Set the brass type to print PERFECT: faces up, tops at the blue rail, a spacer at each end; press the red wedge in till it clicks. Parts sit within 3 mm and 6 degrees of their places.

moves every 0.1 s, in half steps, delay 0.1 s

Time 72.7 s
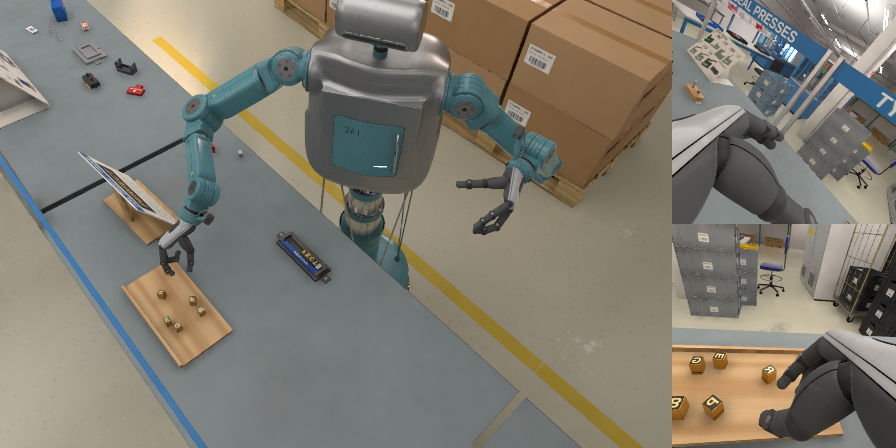C552 R400795435513583446403500477017t515524625i515569625m507543574e409752539 L578716430405525483480493598096t515512623i521394624m504394625e650756504

R467504491483552501500e531532464
R473504493487544502500
R480502496491530501500
R491502497496516501500
R496500499
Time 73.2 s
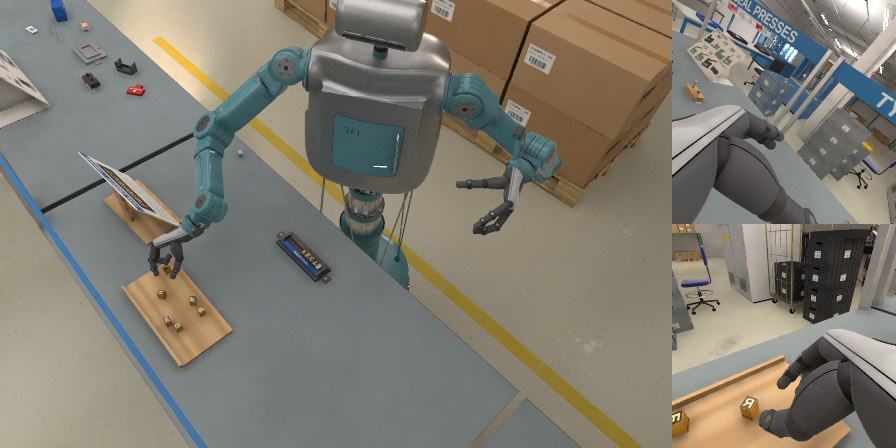C552 R391796433488575435402501519017t515524625i515569625m507543574e416760532 L578716430405525483480493598096t515512623i521394624m504394625e650756504

hold
hold
R497500489
R496504475
R492518460
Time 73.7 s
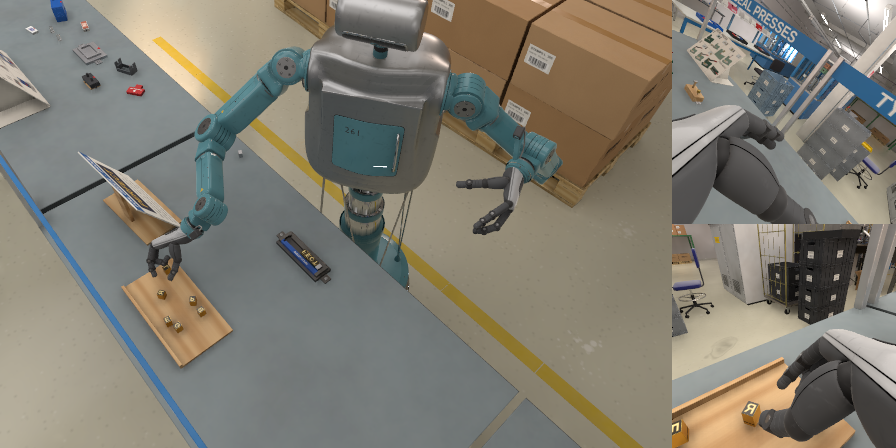C552 R390796431486574435402500522017t515524625i515569625m507543574e417760530 L578716430405525483480493598096t515512623i521394624m504394625e650756504

R490530454
R494530468499498502500
R498524487
hold
hold
